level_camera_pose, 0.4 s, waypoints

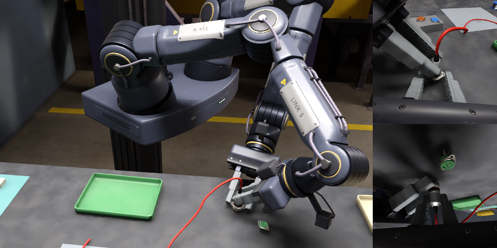R 120 508 543, -60 69 41, -58 -1 -82, 20. L 118 538 557, -40 50 -77, -89 -1 45, 33. Camera 1405, 0 52 85, 100 0 0
R530627386440569541442499418020 L529635389460550423411499545033

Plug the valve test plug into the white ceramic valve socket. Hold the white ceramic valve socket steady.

R530630386442570541442500418000 L529634389461550423411500545023
